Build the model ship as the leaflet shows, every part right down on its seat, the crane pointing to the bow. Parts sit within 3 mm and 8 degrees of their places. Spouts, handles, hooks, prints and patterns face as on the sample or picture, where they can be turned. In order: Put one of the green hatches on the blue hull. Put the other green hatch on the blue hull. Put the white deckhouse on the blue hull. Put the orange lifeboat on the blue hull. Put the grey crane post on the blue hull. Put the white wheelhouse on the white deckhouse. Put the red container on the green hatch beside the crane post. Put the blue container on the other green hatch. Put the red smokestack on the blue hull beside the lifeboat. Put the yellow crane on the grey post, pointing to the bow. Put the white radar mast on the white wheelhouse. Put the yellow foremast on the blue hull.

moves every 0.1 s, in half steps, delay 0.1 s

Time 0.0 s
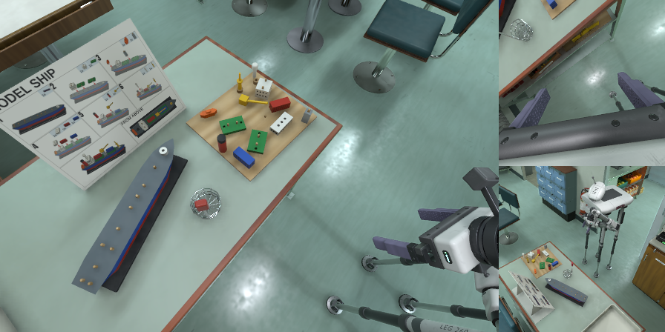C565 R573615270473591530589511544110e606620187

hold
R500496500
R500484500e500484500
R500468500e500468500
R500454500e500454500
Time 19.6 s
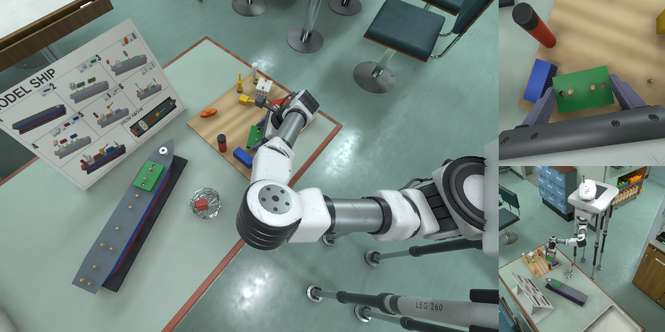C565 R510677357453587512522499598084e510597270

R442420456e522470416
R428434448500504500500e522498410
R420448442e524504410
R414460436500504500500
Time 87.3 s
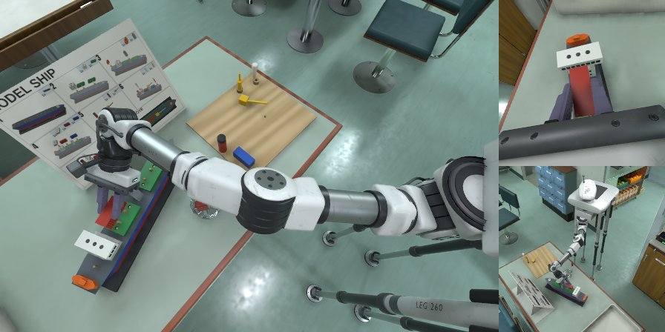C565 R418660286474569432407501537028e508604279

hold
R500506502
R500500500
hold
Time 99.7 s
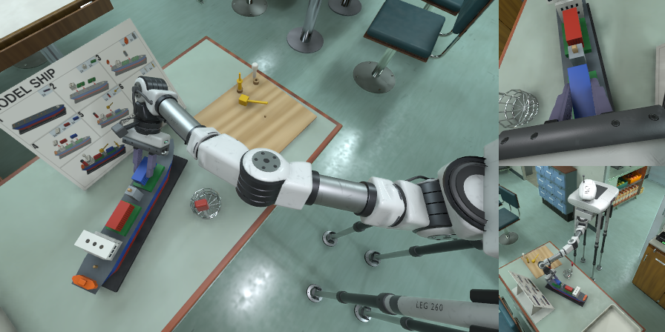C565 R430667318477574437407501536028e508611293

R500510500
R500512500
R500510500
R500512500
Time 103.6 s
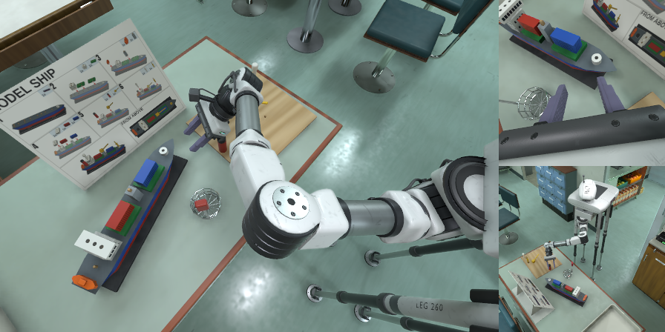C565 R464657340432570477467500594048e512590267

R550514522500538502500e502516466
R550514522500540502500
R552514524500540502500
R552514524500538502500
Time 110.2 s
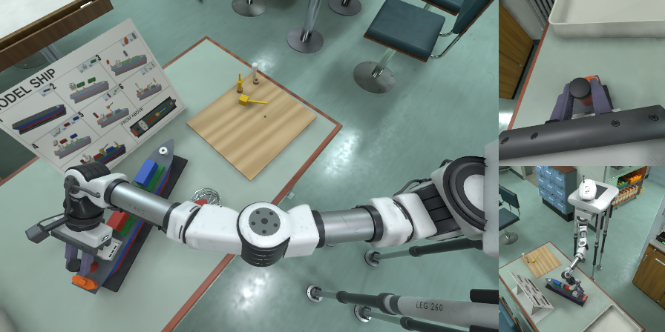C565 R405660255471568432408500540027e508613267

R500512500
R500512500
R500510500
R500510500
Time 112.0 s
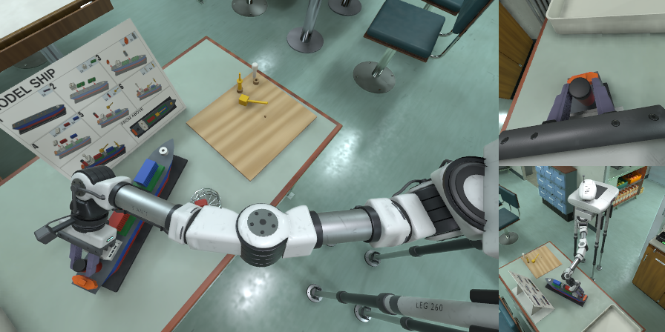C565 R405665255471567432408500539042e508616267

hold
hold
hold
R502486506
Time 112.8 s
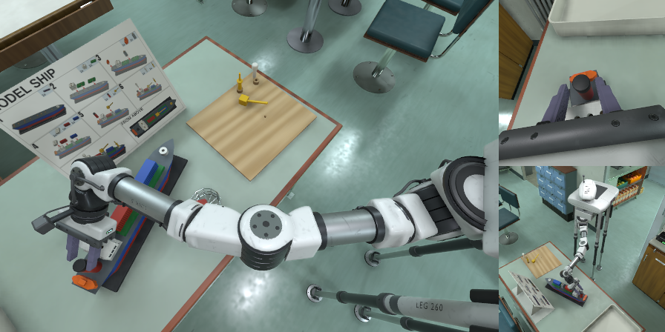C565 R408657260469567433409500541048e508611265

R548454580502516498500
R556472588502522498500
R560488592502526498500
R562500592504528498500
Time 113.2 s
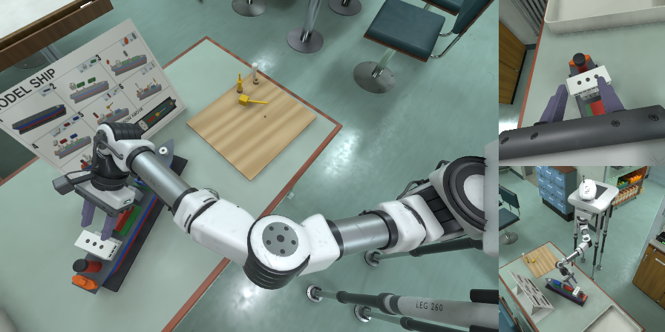C565 R420648280459568439417499556048e512600257

R562510592504530496500
R562518594504530496500
R562522594502530496500
R562520594502532496500
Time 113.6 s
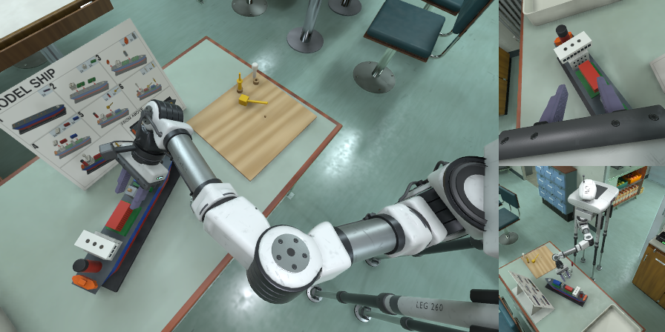C565 R433650299448570451431499572048e513598254

R564520594502532496500
R564520594502530496500
R564520594502530496500
R564520594502532496500
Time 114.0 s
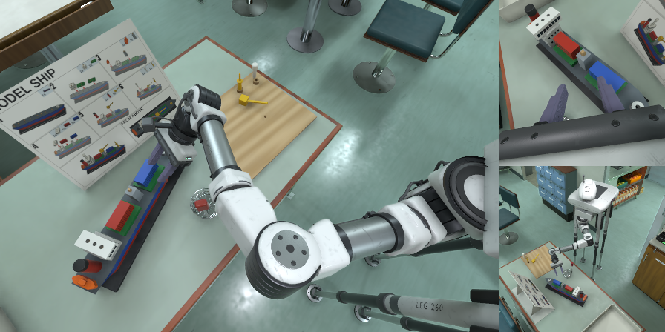C565 R445654317441571463447500585048e513597255

R566520592502532496500
R566520592502532496500
R564520594502532496500
R566520594502532496500
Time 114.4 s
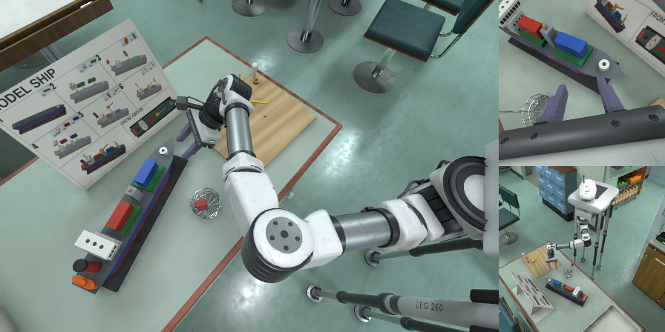C565 R461658339435573481471500596048e511599262

R566520592502530496500
R566520592500530496500e492504548
R566520592500532496500
R568520592500532496500
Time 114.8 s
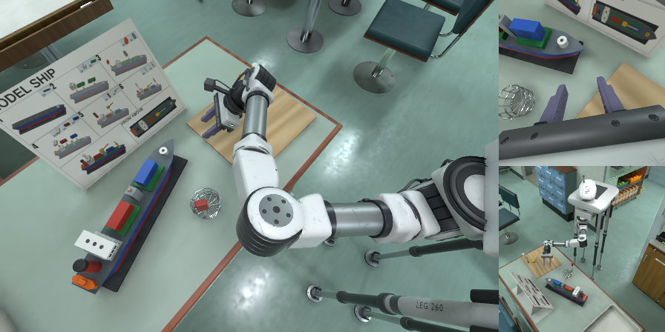C565 R473662356434575494490500600048e509600270

R568520592500532496500
R568518594500530496500
R566518592500530496500
R566520592500532496500
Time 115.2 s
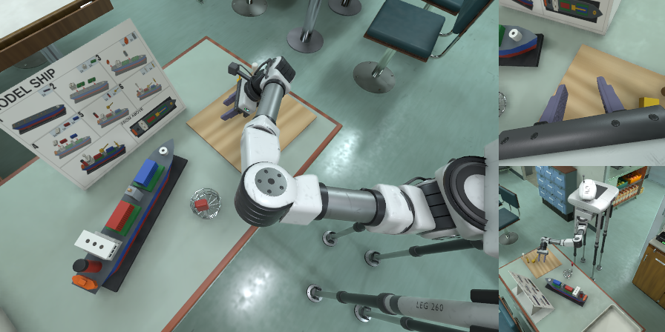C565 R489666378437577510516500599048e508603285

R566522590500532496500
R564524588500530496500
R556526578500526498500
R538524558500520498500
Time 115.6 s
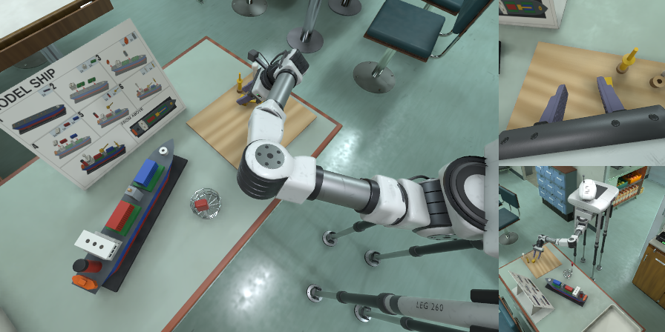C565 R502671396442578523537500593048e509608298

R522520536500512498500
R508512518502506500500
hold
hold
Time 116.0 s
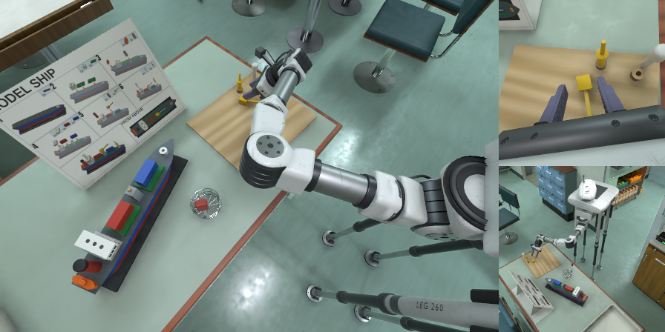C565 R505674401444578527542499591048e510610302

hold
R492522504e500506502
R482546510e500516506
R478558512e500532510
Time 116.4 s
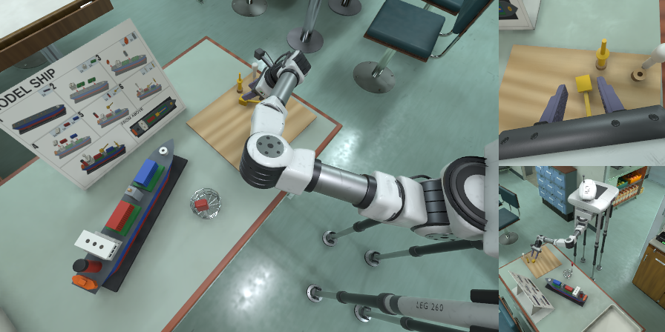C565 R504679402444578527542499591048e510611302

R480554510e500532508
R488536506
R494516502500500500468
R498506500
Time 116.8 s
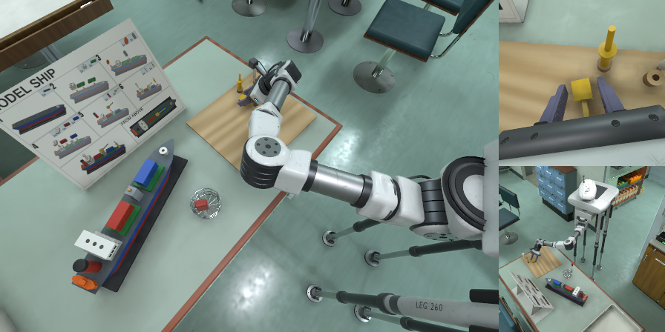C565 R501686403444578527542499591048e510616304

hold
R500502500
hold
hold
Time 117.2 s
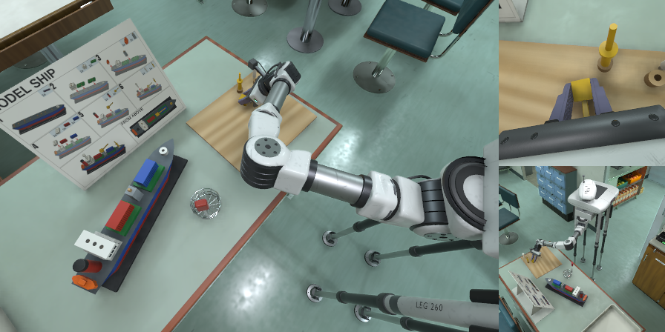C565 R501687403444578527542499591027e510616304

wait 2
R500490500
R498478498
R488470486500494500500
R474468468500486500500
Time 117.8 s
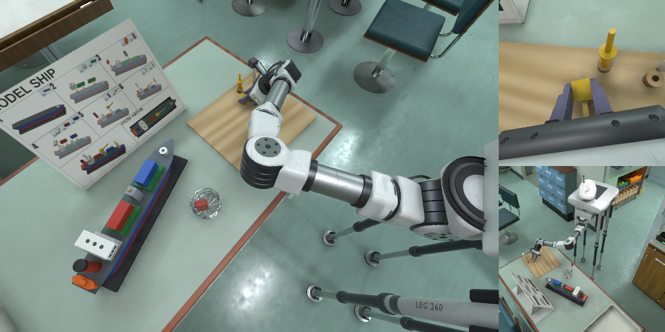C565 R500684403444579527542499591027e510615303

R458466448500476500500
R444466430500468500500
R438468422500462500500
R436470420500462500500
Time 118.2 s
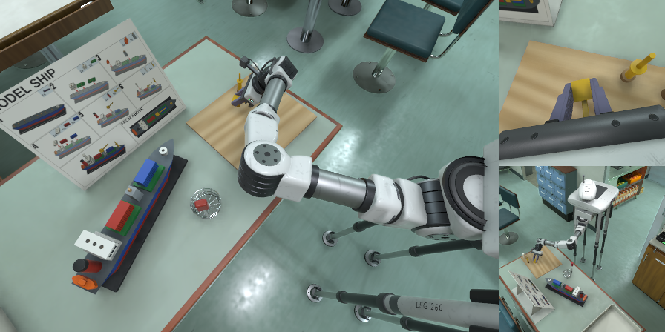C565 R492678393441579518527499596027e509612297

R436472420498462500500e496480458
R436472418498462500500e498478462
R438472420500462500500
R438472420500462500500
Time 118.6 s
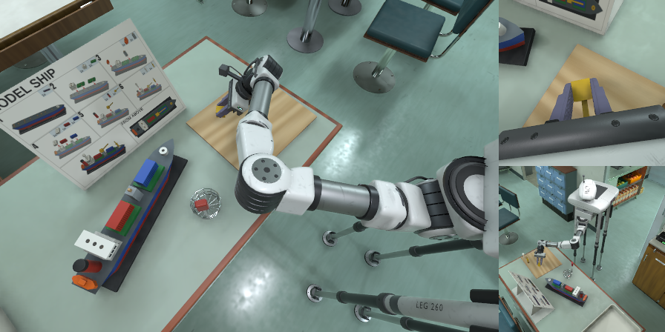C565 R477671374438579498496499600027e508607286

R438474418498462500500
R438472418498462500500
R438472420500462500500
R440472420500462502500
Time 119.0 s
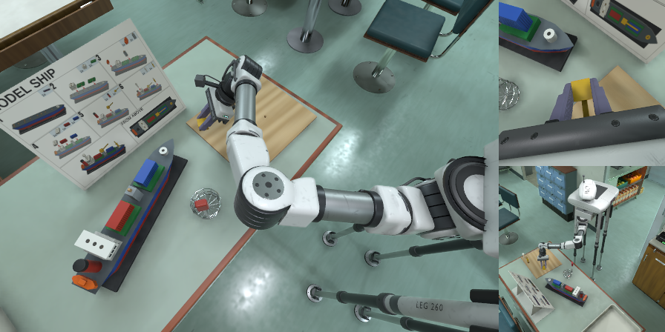C565 R464665357442579481469500595027e508605279

R440474418500462502500
R440474420500464500500
R440472420500464500500
R442472422500462500500
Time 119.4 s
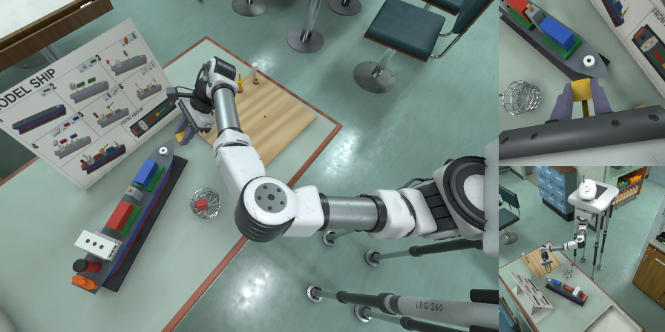C565 R451660340449579466444500583027e508603274

R442472420500462500500
R440472420500462500500
R442474422500464500500
R444476422498464502500
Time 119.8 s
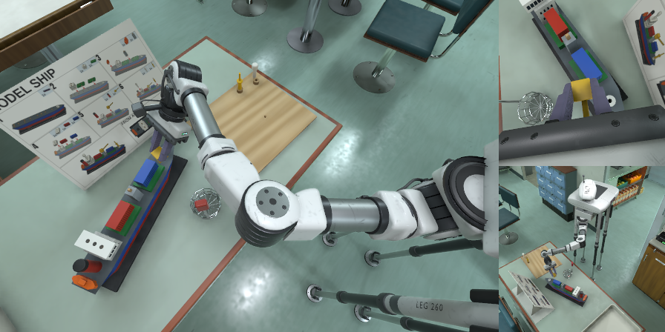C565 R438654323461579454423500564027e509602274

R444476422498464502500
R446480426500464500500
R456496442500472500500
R470514460498480502500
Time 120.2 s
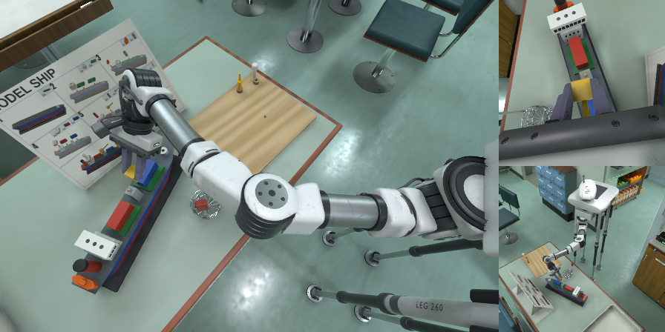C565 R427650307475579445409500542027e508604279

R484522480
R494522494500498500500
R500512500
hold
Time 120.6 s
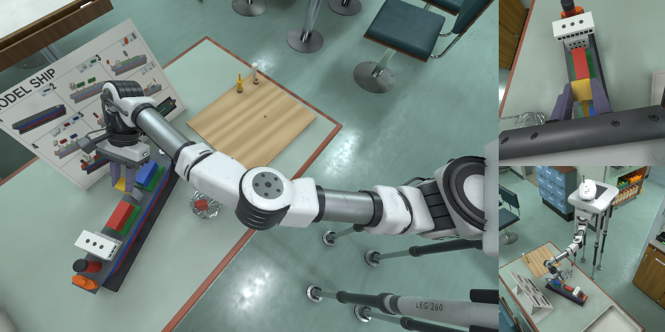C565 R424654303478579443407500536027e508606281

hold
hold
R500504500
R498508500
R498510500
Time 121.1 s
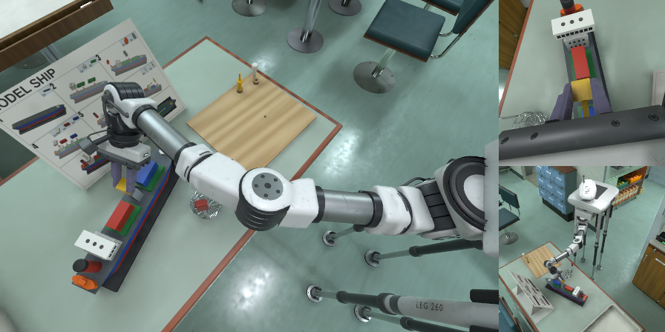C565 R424655303478579443407500536027e508607281

R500510500
R500512500
R500512500
R500510500
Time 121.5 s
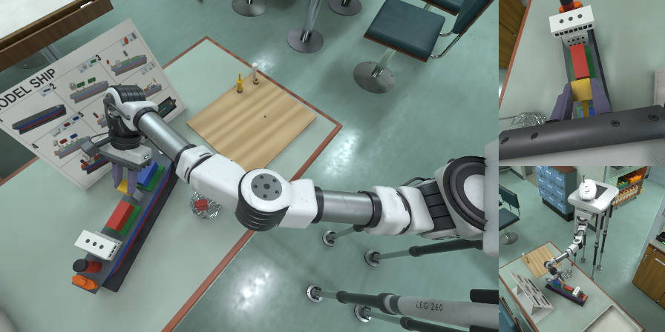C565 R424657303478579443407500536027e508608281

R500510500
R500510500
R500510500
R500510500
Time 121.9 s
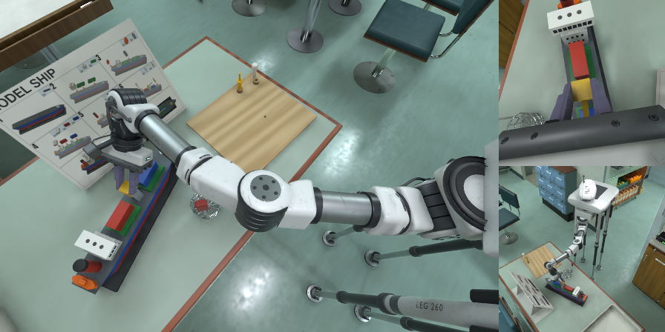C565 R424660303478579443407500536027e507609281

R500510498
R498516498
R498520498
R498522498
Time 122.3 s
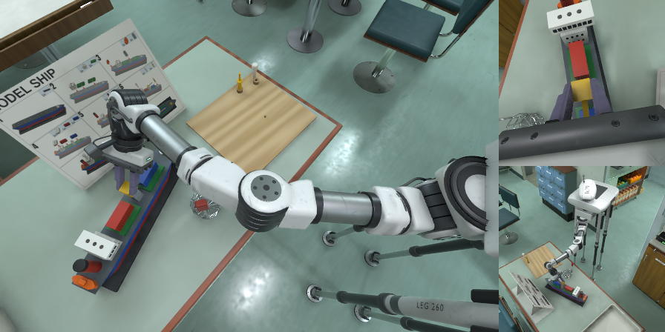C565 R424660303477579443407500536027e507609281

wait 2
R500512498500500498515
R500504500
R500502500
hold
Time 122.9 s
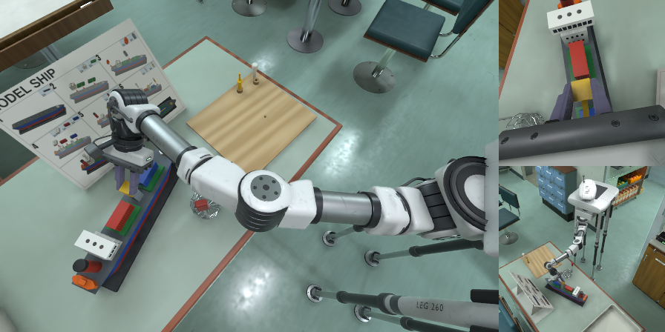C565 R424660303478579442407500536030e507609281

hold
R500498500
hold
hold
R502486506
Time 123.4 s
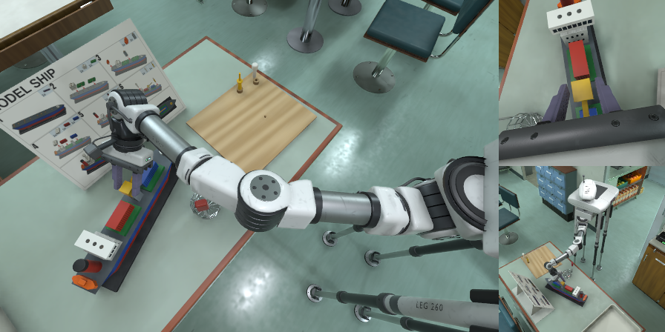C565 R424660303478579443407500536042e507609281

R506470514500502500503
R516448530500506500500
R526436546498510500500
R538440564498520502500
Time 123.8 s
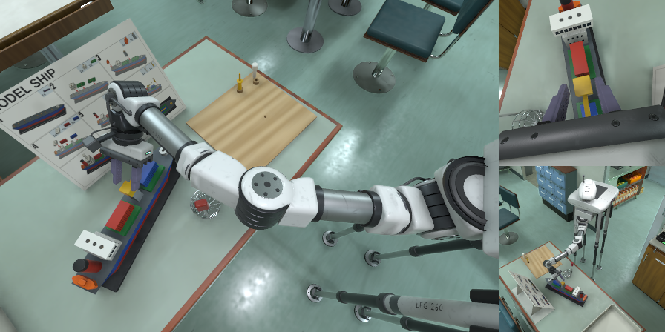C565 R426652308476579443408501539042e508603282

R550454578498528502500
R556472582496534502500
R556488584496536502500
R556502582496536502500
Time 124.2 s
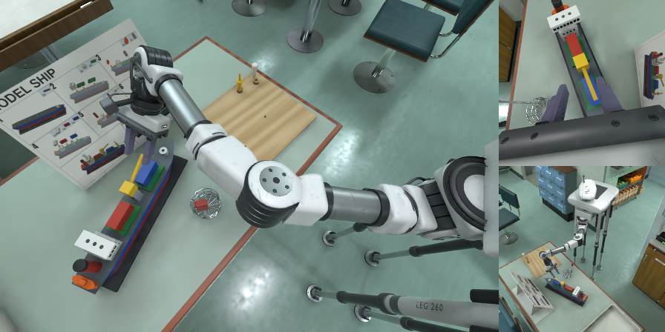C565 R437643324463577448418500558045e510597280

R554510580496538504500
R554516578496538504500
R554518578496538504500
R556518578498538502500
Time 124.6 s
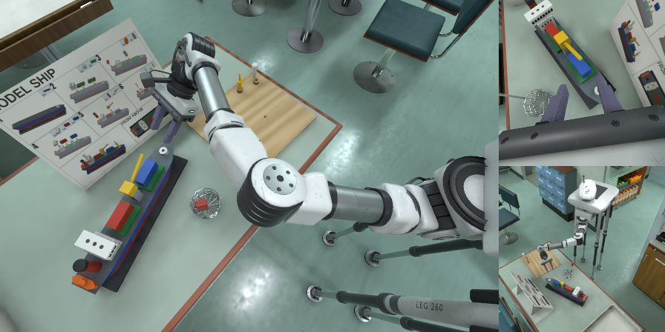C565 R448645341447574458437500578045e510595281

R556518578498538502500
R556518578498538504500
R556518578498538504500
R556518578498538504500
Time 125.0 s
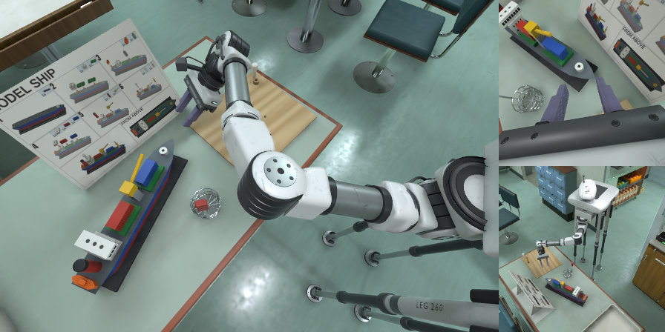C565 R460649357435571473462500592045e510595285

R556518578500538504500
R558518580500538504500
R558516580500536504500
R558518580500538504500
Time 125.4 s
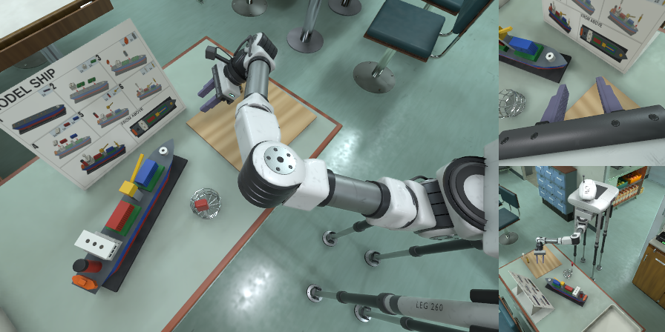C565 R473652374428569492488500599045e510596291

R558518578500538506500
R560516578502538506500
R560516580502538504500
R560516580502538504500
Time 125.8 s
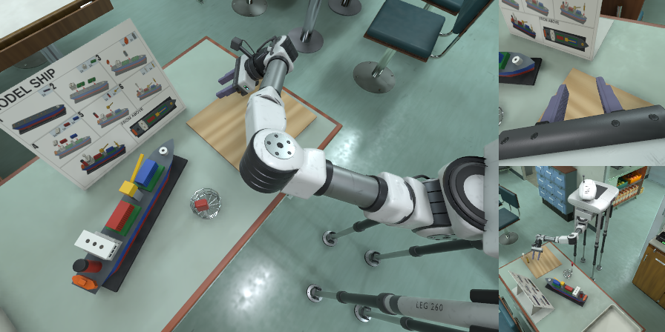C565 R485656390426566513516499599045e511598298

R560518580502538504500
R562518580502538504500
R562518580502538504500
R562518580504538506500
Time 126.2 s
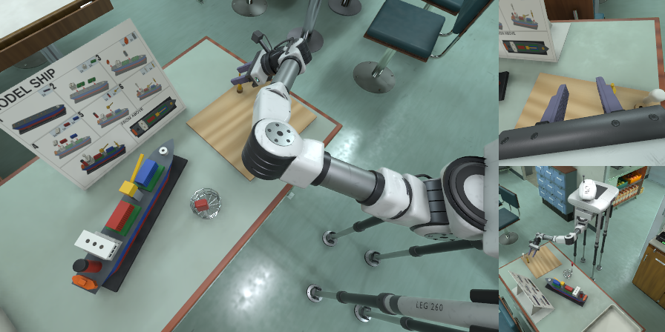C565 R498660407430564533542499591045e512601305

R560520580504538504500
R558522576504536504500e510514534
R550522570502534504500
R536520554502526502500
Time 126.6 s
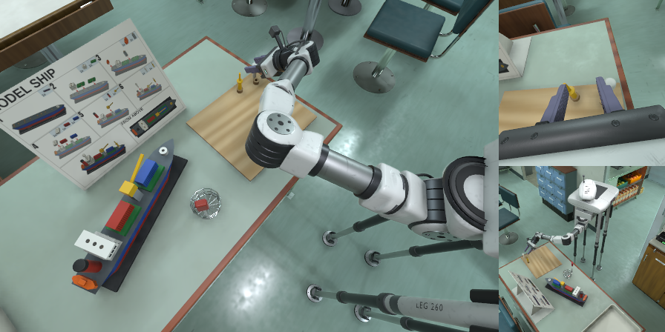C565 R511664424440560552565499576045e514605313

R520518536502516500500
R508512518
hold
hold
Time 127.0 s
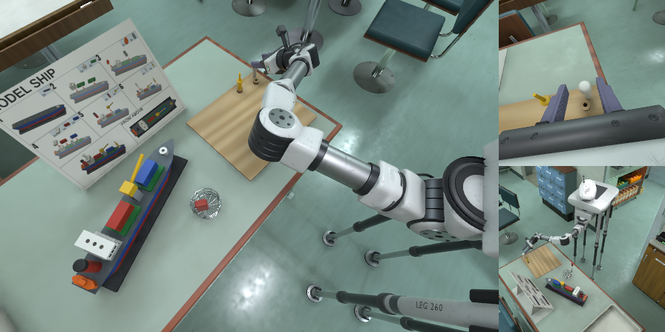C565 R514667431445559559572498569045e515608315

hold
hold
R494520506
R488538514
R484546518
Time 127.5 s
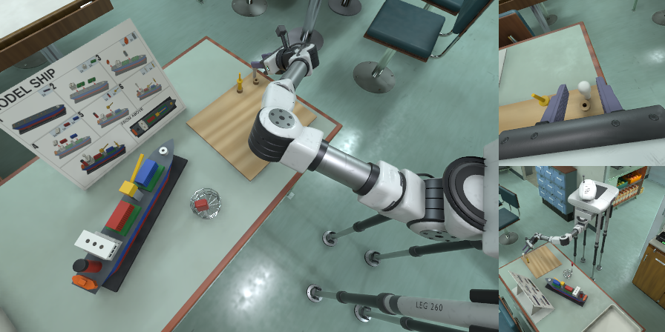C565 R514670431445560559572498569045e515610317

R484542518
R486530512
R492514506500500500466
R498504502
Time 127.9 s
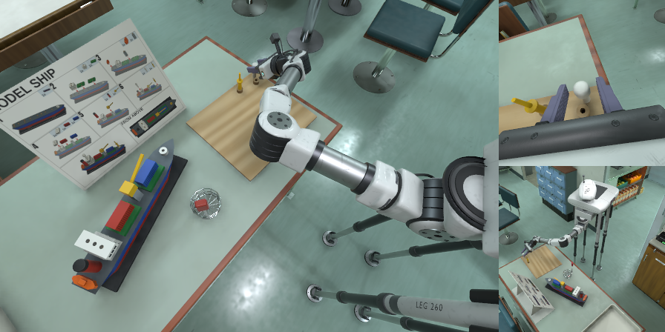C565 R511677434445560559572498569045e516615319

R500502500
R500502500
hold
hold
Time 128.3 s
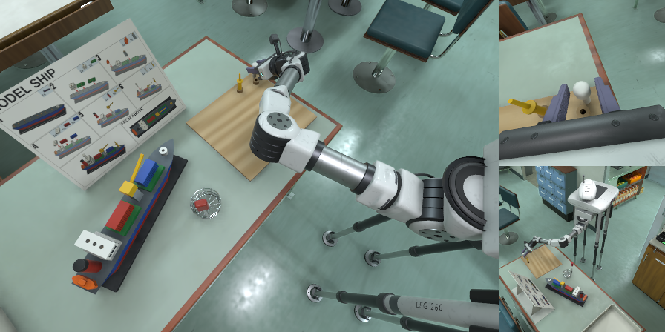C565 R510678435445560559572498569027e516615319

hold
hold
hold
R500488500500500500490e500486498
R500476500e500476496
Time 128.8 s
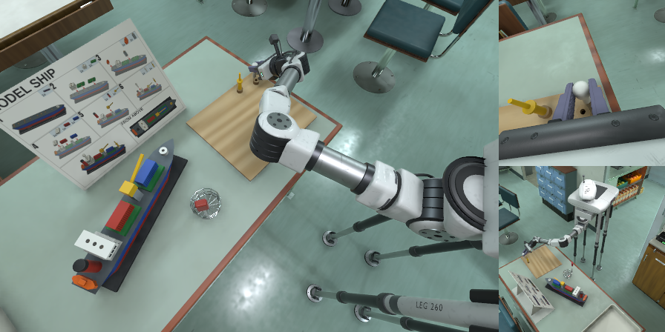C565 R510678435445560559572498569022e516614319

R500466500
R500460498
R496440494
R490420486500498500500
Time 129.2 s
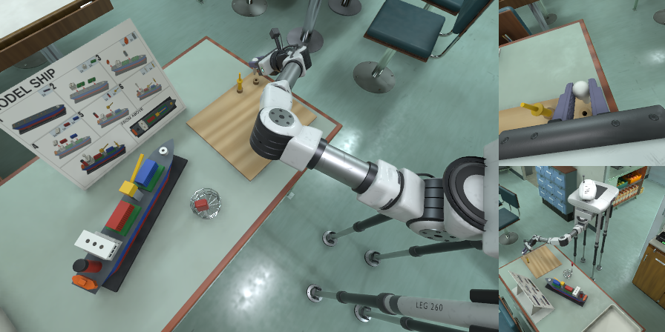C565 R510670434445560559572498569022e516609317

R480406470500496500500e494440462
R472408454500494498500e492436448
R460422436500494500500
R450440422500492500500
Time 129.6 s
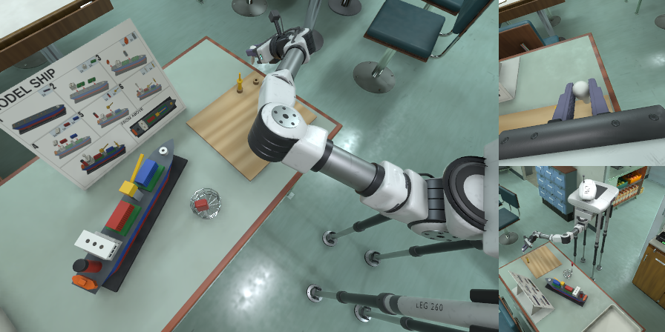C565 R506651427444560557570498571022e514597306

R444458412500490500500
R440472408500490500500e492470412
R438484404498490500500
R438492404498490500500
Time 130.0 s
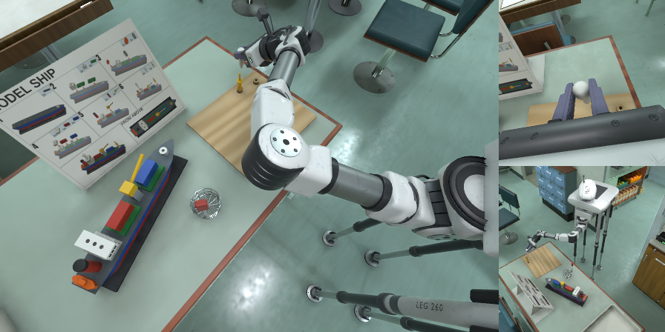C565 R494643408440559553565498576022e512591288

R440496404500490500500e494510410
R440496402500490500500e494528406
R438496402500490500500
R438494402500488500500
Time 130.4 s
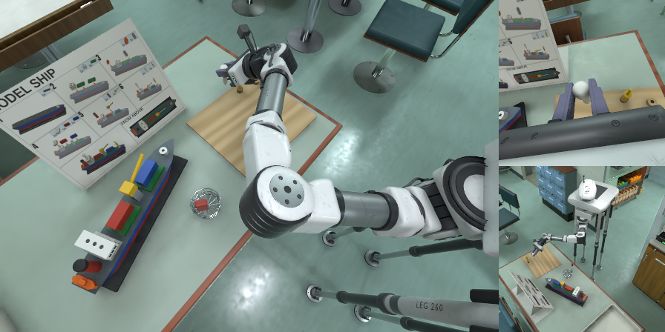C565 R481641388436560549560498580022e511594268

R438494404500488500500
R438494402500490500500e522494418
R438494402500490500500e526492422
R440494402500490500500e528496426
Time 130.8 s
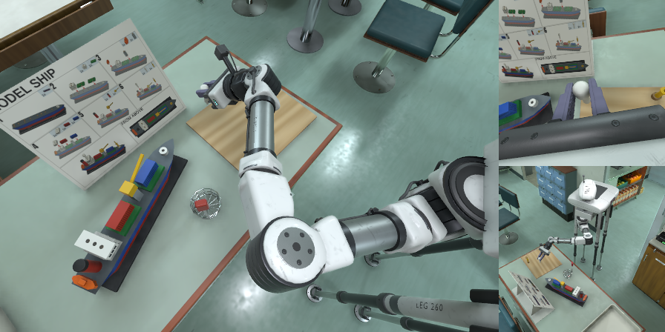C565 R468640367432559544553498585022e516593250

R440494402500490500500e530500430
R438494402500490500500e532498436
R438492402500488500500
R438492402498488500500
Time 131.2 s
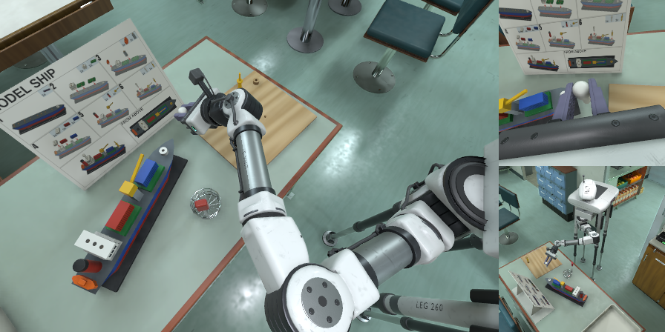C565 R456639346429559539547498588022e522593236

R438494402498490502500e532500448
R438494402500490502500e532500452
R440494400500490500500e530500458
R440494402500490500500e528500464
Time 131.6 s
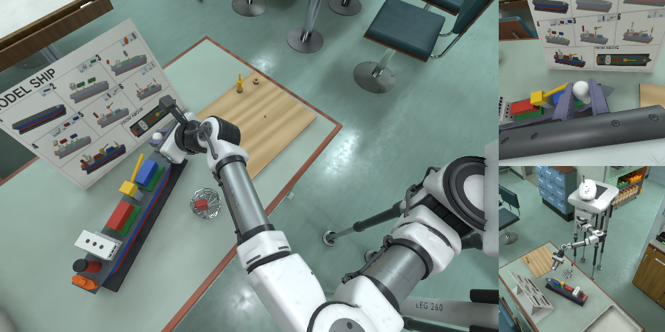C565 R444637328426559534541498591022e527593228

R438494402500488500500e524502470
R438492402500488500500e522502474
R440494400500490500500e518504478
R440494400500490502500e516504480
